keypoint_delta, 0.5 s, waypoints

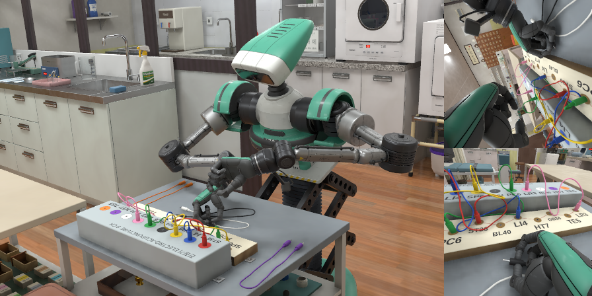R -72 673 1451, 14 85 -51, -96 0 -26, 0, tips 17 36 106, 23 56 107, 7 43 66, -10 40 59, -21 40 53. L -54 512 1312, -75 43 -51, 56 0 -83, 12, tips 17 -28 106, 17 -66 108, 6 -43 74, -10 -40 66, -22 -40 59. Base. Camera 676, -1 28 96, 100 5 0

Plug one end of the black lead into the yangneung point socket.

R500472500501500500501500500t500505498i496495498m500501496r500501498l500501499 L500500500503499497498499504t500500500i500501500m500500500r500500499l500500499 B500500500
